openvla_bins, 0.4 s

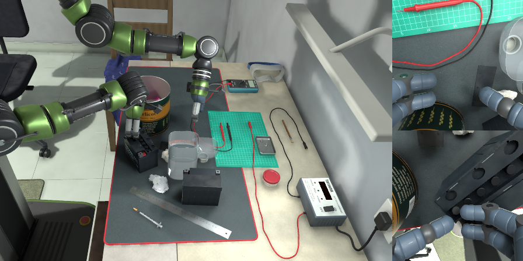R -205 4 1121, -14 74 66, -3 66 -75, 6, tips 0 -13 130, 12 11 131, -12 11 130. L 2 -49 1180, -8 75 66, -15 64 -75, 46, tips 0 32 129, 12 -30 130, -12 -31 130. Base. Camera 862, 7 -74 -67

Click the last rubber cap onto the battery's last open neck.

129 126 126 128 128 128 14 128 128 127 128 128 127 128 128 128 128 128 128 128 128 128 92 128 128 128 128 128 128 128 128 128 128 128 128
